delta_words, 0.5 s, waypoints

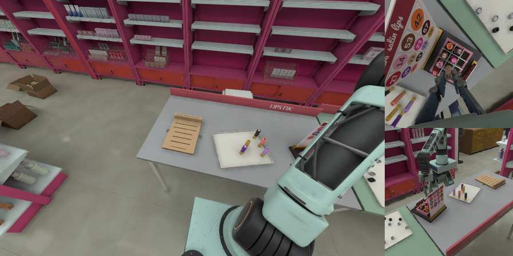R 654 521 295, 1 100 0, 75 -1 -67, 19. Base. Camera 673, 0 77 64, 100 0 0

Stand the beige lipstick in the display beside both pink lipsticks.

R left 1 down 47 close 19
